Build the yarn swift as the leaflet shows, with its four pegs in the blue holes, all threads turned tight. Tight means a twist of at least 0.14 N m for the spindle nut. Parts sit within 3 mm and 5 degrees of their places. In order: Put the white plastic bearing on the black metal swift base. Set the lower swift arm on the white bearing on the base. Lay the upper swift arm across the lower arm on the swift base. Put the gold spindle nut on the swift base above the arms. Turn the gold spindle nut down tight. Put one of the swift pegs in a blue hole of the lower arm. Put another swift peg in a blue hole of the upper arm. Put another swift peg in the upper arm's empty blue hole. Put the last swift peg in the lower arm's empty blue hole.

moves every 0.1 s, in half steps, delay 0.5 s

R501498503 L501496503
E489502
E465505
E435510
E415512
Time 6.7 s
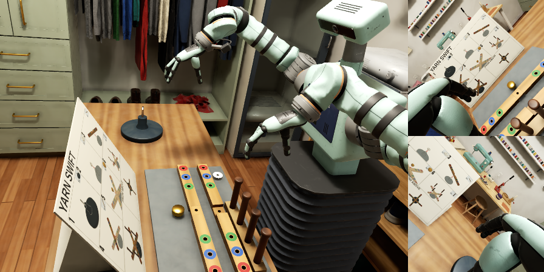C530 R500583482500600500402500479080t513490603i518589604m503590605e543546559 L552590402500600500598500521080t513510603i518411604m503410605e626565355

R503496503 E416512
E439509
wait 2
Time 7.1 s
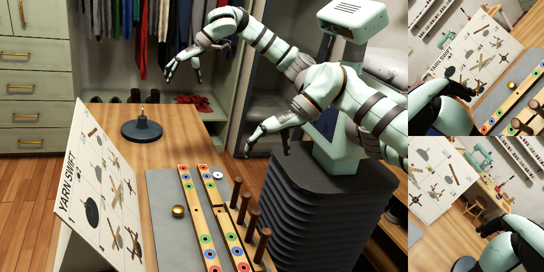C530 R500583482500600500402500479080t513490603i518589604m503590605e543546559 L552590402500600500598500521080t513510603i518411604m503410605e626565355

hold
hold
hold
hold
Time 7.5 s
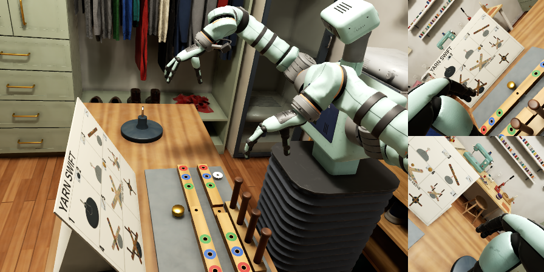C530 R500583482500600500402500479080t513490603i518589604m503590605e543546559 L552590402500600500598500521080t513510603i518411604m503410605e626565355

Rt500501500i500499500m500499500 L509488489
Rt500505501i500497501m500498500 L516476473
Rt500519504i500488503m500493501 L524460454
Rt500505501i500494501m500496500 L531450439
Rm500496500 L537442429
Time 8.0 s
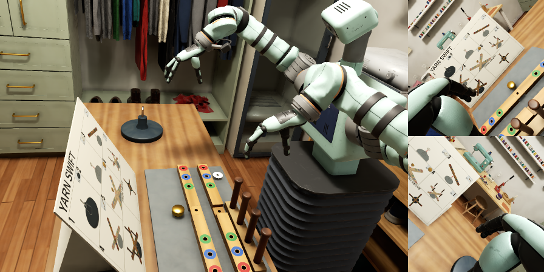C530 R500583482500600500402500479080t513490603i518589604m503590605e543546559 L552590402500600500598500521080t513510603i518411604m503410605e626565355

Rt500499500i500501500m500500499 L538438423
Rt501516500i500491501m500495500 L538436423
Rt500502499i500497499m500496500 L536438423
Rt500498499i500500499m500495500 L533446431e525496510
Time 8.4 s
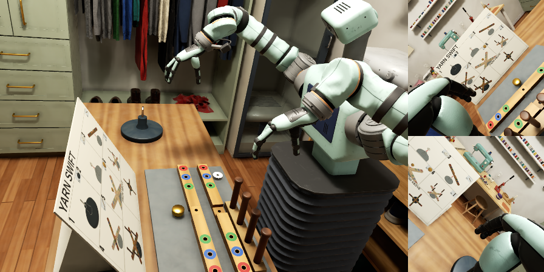C530 R500583482500600500402500479069t513501606i518580607m503585606e543546559 L557582392500600500598500521080t513510603i518411604m503410605e641557358

Rt500494498i500503498m500495500 L528456446
Rt500500499i500498499m500495500 L519468462
Ri500496500m500496500 L512478479
Rt500505500i500496500 L508488493
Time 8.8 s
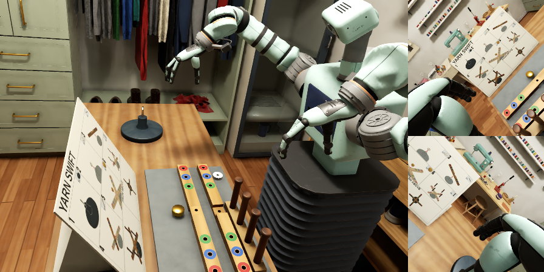C530 R500583482500600500402500479058t513507606i518575607m503581605e543546559 L565569374500600501598500521080t513510603i518411604m503410605e657548366

Rt500517499i500489500m500493499
Rt499500500i500499500m500499500
Rt500497500i500502500
Rt500492500 L502496502
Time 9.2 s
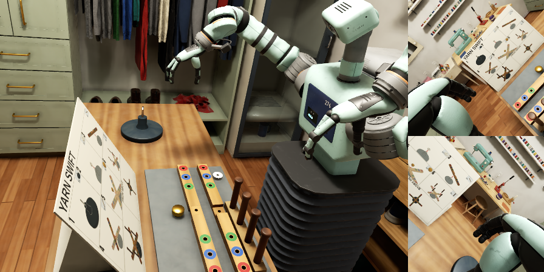C530 R500583482500600500402500479060t513503604i518576605m504576605e543546559 L569562365500600501598500521080t513510603i518411604m503410605e659548366

hold
R502496504m500501500
R504494506
hold
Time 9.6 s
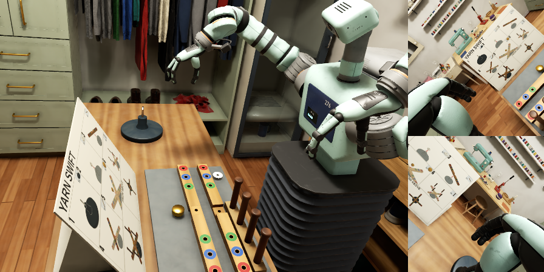C530 R500583482500600500402500479051t512508605i518572605m504573605e543546559 L569562364500600500598500521080t513510603i518411604m503410605e659548366

hold
hold
R502498502
R504500498496500498500
R511504491489502493500
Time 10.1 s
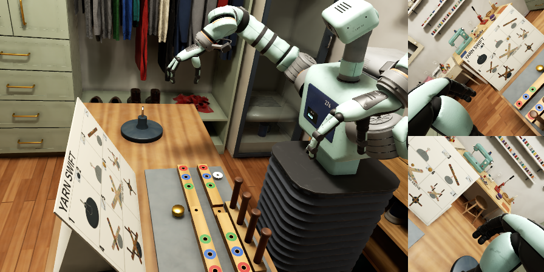C530 R501582482500600500402500479057t513504604i518574605m504574605e544546559 L569562364500600500598500521080t513510603i518411604m503410605e659548366

R519508482483502485500e496508500
R526512474474504480500e498506502
R533512465468508472500e496512506
R541508459461510463500e492518503
R548502452452514456500e492518505
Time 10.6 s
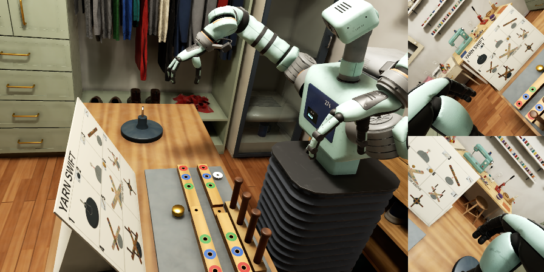C530 R502583481503600496402502480057t513504604i518574605m504574605e543547560 L569562364500600500598500521080t513510603i518411604m503410605e659548366

R556496447448520446500e493522511
R558482445443526434500e493522509
R556468445440530425500e493526513
R548452448439536413500e491532511
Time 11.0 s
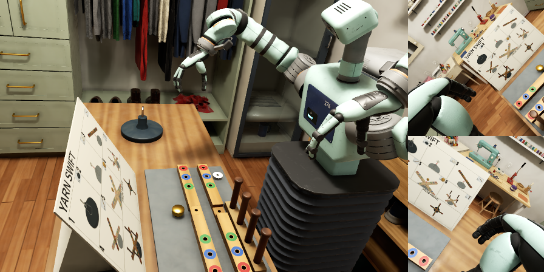C530 R509586471523593472403518483057t513504604i518574605m504574605e542549560 L569562364500600500598500521080t513510603i518411604m503410605e659548366

R535436455440542400500e491536513
R517424465441546388500e491536517
R496418476442548376500e493536517
R475418490445550368500e495532516
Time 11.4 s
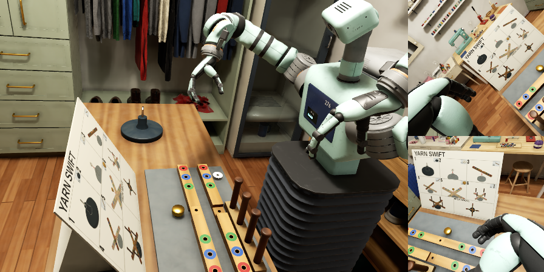C530 R522581457550554432418555485057t513504604i518574605m504575605e541553562 L569562364500600500598500521080t513510603i518411604m503410605e659548366

R460422501451548363500e499518514
R455428510455544363500e503502512
R455440516459542363500e507490509
R460462521463540362500e507482508
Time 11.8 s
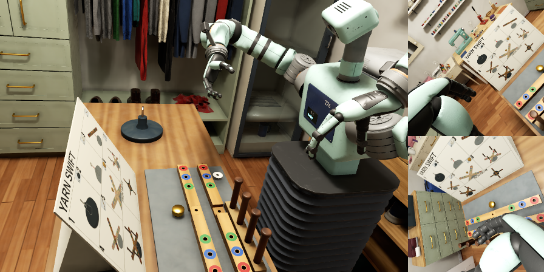C530 R526563447533478408477592469057t513504604i518574605m504575605e540560565 L569562364500600500598500521080t513510603i518411604m503410605e659548366

R462486527465538364500e511480507
R464512531469538368500
R475530534472542372500
R487546539474544376500e512474503
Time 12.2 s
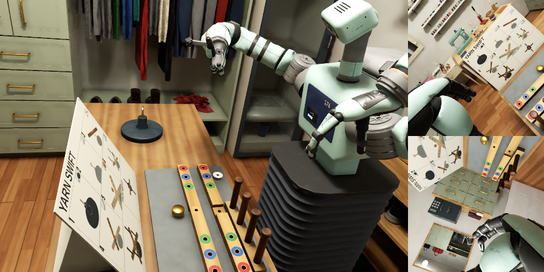C530 R513548449457451424547560435057t513504604i518574605m504575605e540559568 L569562364500600500598500521080t513510603i518411604m503410605e659548366

R501556544477546383500
R514564547481550391500
R526564548486550401500
R536560549491550412500
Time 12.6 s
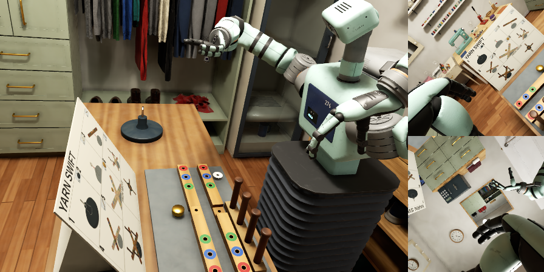C530 R504552456413508452547485413057t513504604i518574605m504575605e543555570 L569562364500600500598500521080t513510603i518411604m503410605e659548366

R542556549496550422500
R544550549501546432500
R546542547503542442500e510484503
R544534543504540452500e506490502
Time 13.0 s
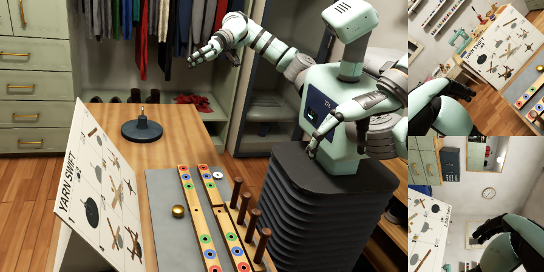C530 R507568466433570476485455412057t513504604i518574605m504575605e546550571 L569562364500600500598500521080t513510603i518411604m503410605e659548366

R539526537505534461500e502496500
R535520531506528469500e502496500
R528514526506522475500e504492500
R522508518505514484500e502496500
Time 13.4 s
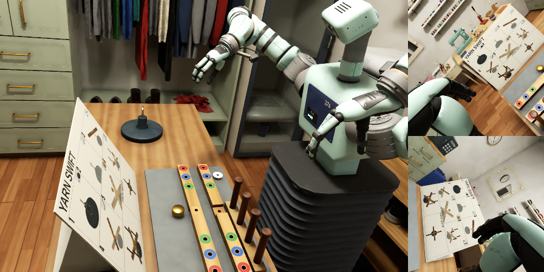C530 R518581477473596492436475427057t513504604i518574605m504575605e549546573 L569562364500600500598500521080t513510603i518411604m503410605e659548366

R513502513503508492500
hold
hold
hold
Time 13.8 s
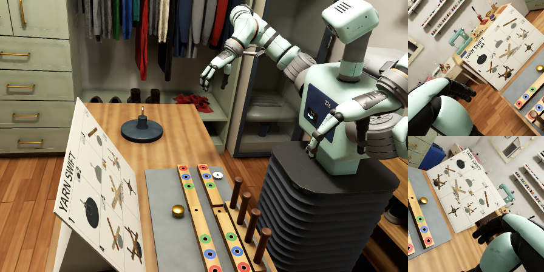C530 R526586484496600499418496444057t513504604i518574605m504575605e550544573 L569562364500600500598500521080t513510603i518411604m503410605e659548366

B502502500
B508509501
B518520503
B527530504
B533537505
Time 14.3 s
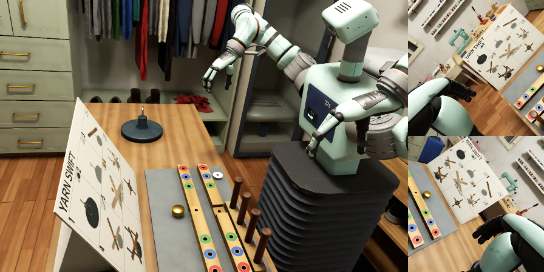C530 R527587486500600500415500447057t513504604i518574605m504575605e550544573 L569562364500600500598500521080t513510603i518411604m503410605e659548366

B536540505
B535539505
B530533504
B522524503
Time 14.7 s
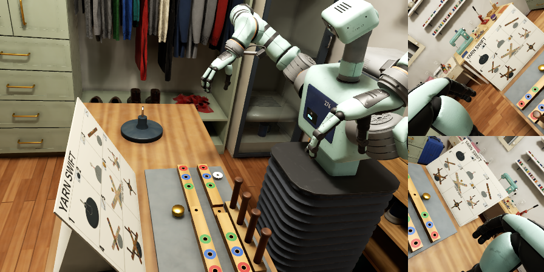C530 R524586480499600499416499446057t513504604i518574605m504575605e544544563 L567560359500600499598500521080t513510603i518411604m503410605e654548357

B512513502
hold
hold
hold
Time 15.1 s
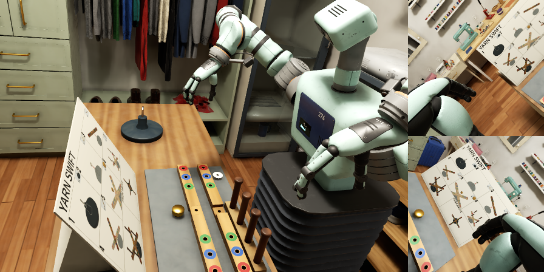C530 R511587455500600501417501445057t513504604i518574605m504575605e532544543 L555563334501600501597499523080t513510603i518411604m503410605e645548338

hold
hold
hold
hold
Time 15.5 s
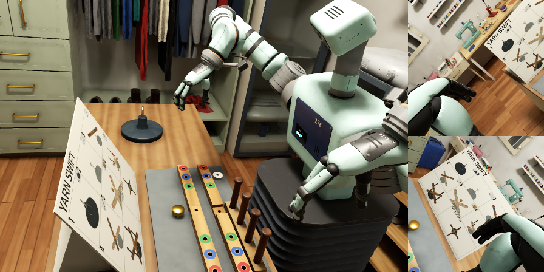C530 R509587450500600500417500444057t513504604i518574605m504575605e530544539 L554562330500600500597500523080t513510603i518411604m503410605e644548334

hold
hold
hold
R504504502500496500500t500506500i500495500m500495500
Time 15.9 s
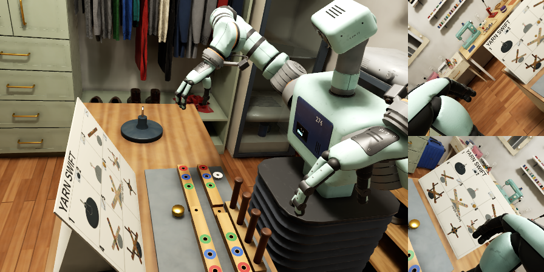C530 R509587450500600500417500444057t513504604i518574605m504575605e529544538 L553562329500600500597499523080t513510603i518411604m503410605e643548334

R508512502500492500500
R514522505500486500500i500495500m500495500
R518530507500478500500t500504500m500499500
R524540509500472500500t501517498i500489499m500494499
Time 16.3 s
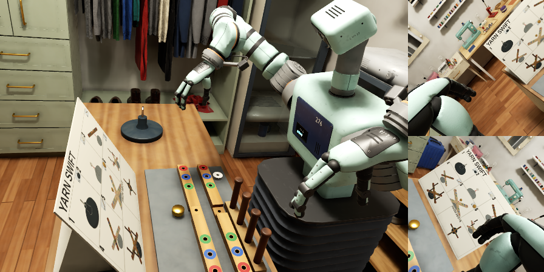C530 R509587450500600500417500444057t513504604i518574605m504575605e529544538 L554561330500600500597500523080t513510603i518411604m503410605e643548334

R529550510500468500500t500505500i500496500m500498500
R531554510498466500500t501517497i500488498m500492499
R533554510498464498500t499492501i500504501m500501501
R533554510500464498500i500505500
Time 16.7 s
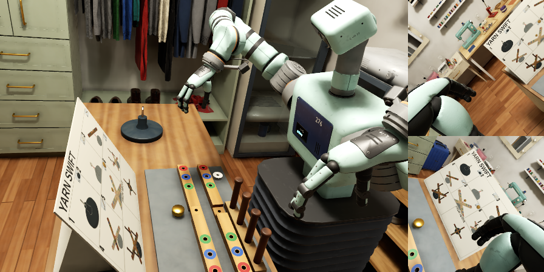C530 R511591450500600500422500437047t513510604i518570605m504570605e528548541 L554562329500600500597500523080t513510603i518411604m503410605e643548334

R530554508500466500500
R530554508500466500500
R532554508500464500500
R530554508500464500500
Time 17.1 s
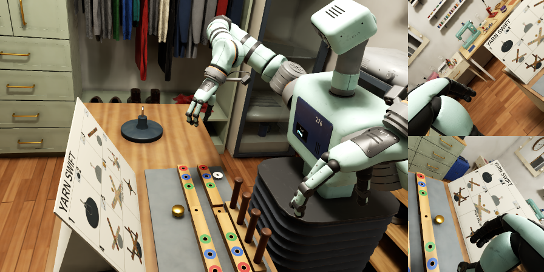C530 R517603452499600500440499420028t514522603i518560604m504565605e527557546 L554562330500600500597500523080t513510603i518411604m503410605e643548334

R531554510500466500500
R531554510500466500500
R532554508500464498500
R530550508500466498500
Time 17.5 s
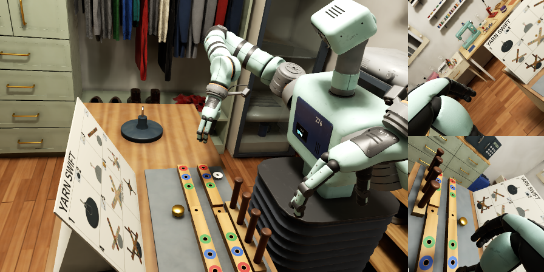C530 R524615453500600500464500407043t512512605i518567605m504567606e526566549 L554562330500600500597500523080t513510603i518411604m503410605e643548334

R526544509500470500500
R520532507500478500500
R514522503500486500500
R510514503500490500500
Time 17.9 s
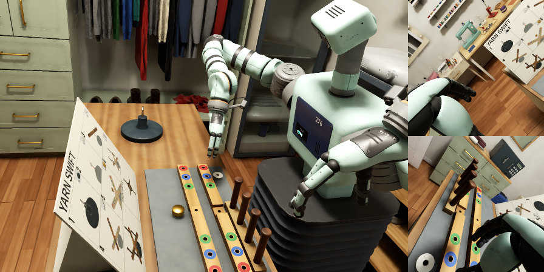C530 R530628455500600500491500400043t512511605i518568605m504567606e526575551 L554562330500600500597500523080t513510603i518411604m503410605e643548334

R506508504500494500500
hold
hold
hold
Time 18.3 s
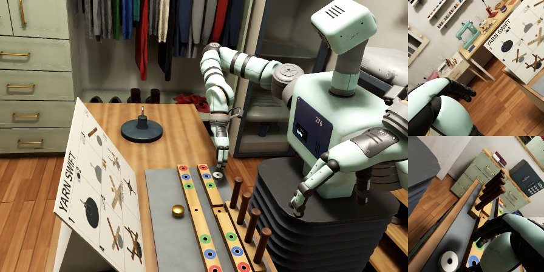C530 R535637456500600500511500401043t512511605i518568605m504567606e525581551 L554562330500600500597500523080t513510603i518411604m503410605e643548334

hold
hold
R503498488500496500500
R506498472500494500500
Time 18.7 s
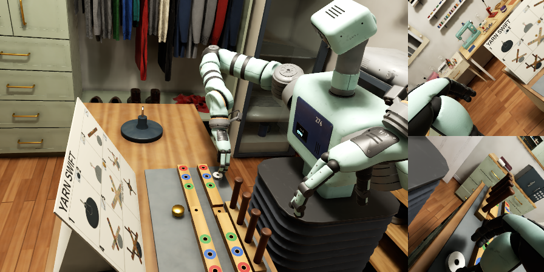C530 R536639456500600500515500401043t512511605i518568605m504567606e525582551 L554562330500600500597500523080t513510603i518411604m503410605e643548334

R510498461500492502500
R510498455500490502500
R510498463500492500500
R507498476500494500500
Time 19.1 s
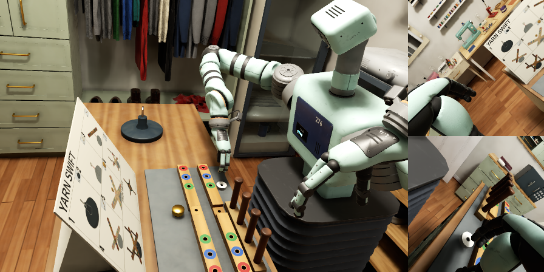C530 R536639456500600500515500401043t512511605i518568605m504567606e524582550 L554562330500600500597500523080t513510603i518411604m503410605e643548334

R503498490
hold
R502496502
hold
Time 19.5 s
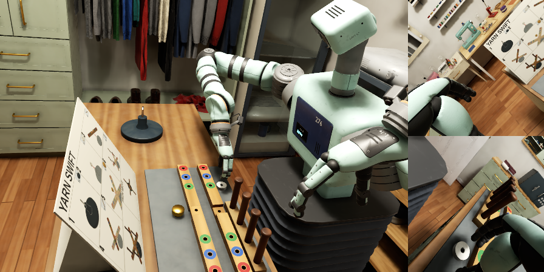C530 R538639447500600500522500402043t512511605i518568605m504567606e519584540 L554562330500600500597500523080t513510603i518411604m503410605e643548334

R502498502
hold
R502504502
R502516502
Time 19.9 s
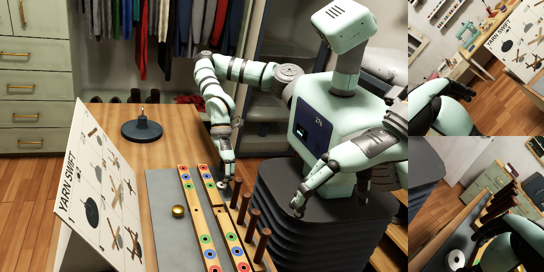C530 R538640445500600500524500403043t512511605i518568605m504567606e518584538 L554562330500600500597500523080t513510603i518411604m503410605e643548334

R502528502
R502534502
R502534502t500504499i500499500m500499499
R500526502t501508499i500496500m500497499
R500516502t500503500i500499501m500499500
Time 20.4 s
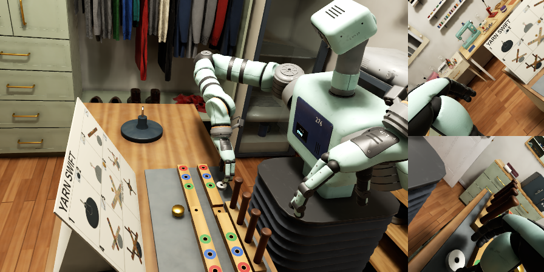C530 R538641445500600500524500403043t512511605i518568605m504567606e518586538 L554562330500600500597500523080t513510603i518411604m503410605e643548334

Rt500499500i500499500m500499500
R502502502
Rt500497500
Rt500497500
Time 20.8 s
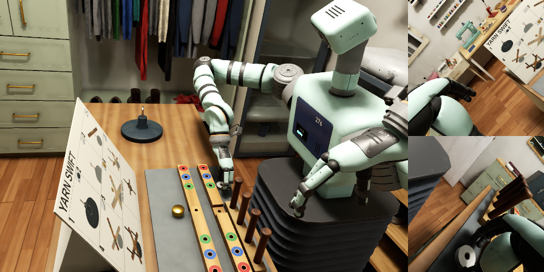C530 R538648445500600500524500403041t512513604i518567605m504567605e519591537 L554562330500600500597500523080t513510603i518411604m503410605e643548334

Rt500503500i500496500m500496500
hold
Rt500504500
Rt500504500i500496500m500496500
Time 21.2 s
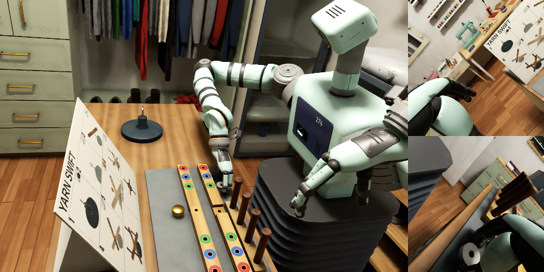C530 R538649444500600500524500403037t513515604i518565605m504565605e519592537 L554562329500600500597500523080t513510603i518411604m503410605e643548334

Rt500504500i500496500m500496500
Rt500504500i500496500m500496500
Rt500504500i500495500m500496500
Rt500504500m500496500
Rt500502500i500495500m500501500
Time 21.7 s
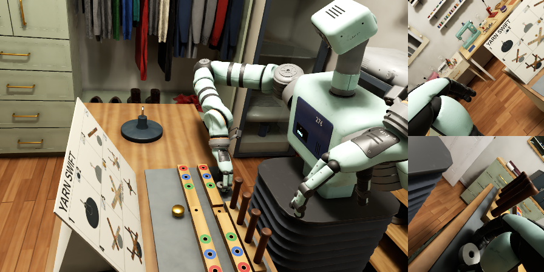C530 R538649444500600500524500403033t513516604i518563605m504561605e519592537 L554562330500600500597500523080t513510603i518411604m503410605e643548334

Rt500499500i500495500m500501500
Ri500495500
R500492504i500494500
R500472504i500494500
R498446506500502500500t500501500i500494500
